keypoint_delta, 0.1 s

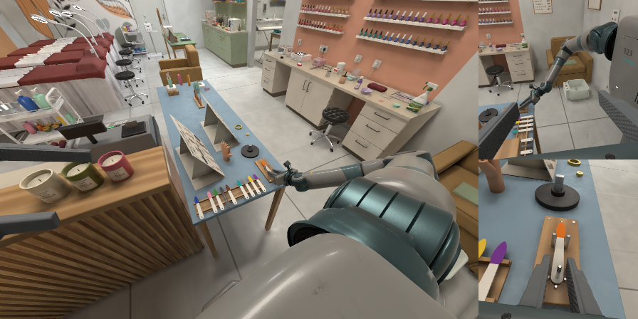R 196 746 611, -33 61 72, 91 0 41, 25. L -269 205 148, 89 35 29, 34 -10 -93, 128. Base. Camera 781, 0 72 69, 100 0 0

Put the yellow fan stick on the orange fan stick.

R497471495 L500500500500500500500500500
